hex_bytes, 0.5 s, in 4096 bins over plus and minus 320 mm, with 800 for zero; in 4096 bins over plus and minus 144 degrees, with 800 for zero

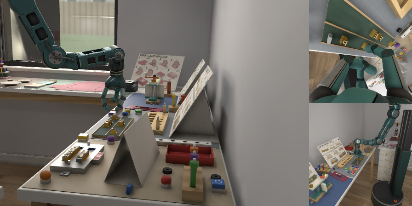R -172 300 1316, -4 90 -42, -10 -43 -90, 33, tips 0 30 107, 19 11 152, -20 12 153. Base. Camera 372, 1 20 98, 100 -4 0

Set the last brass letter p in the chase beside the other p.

7F46EF7F3800800800C74800800800800800800800800800800800800
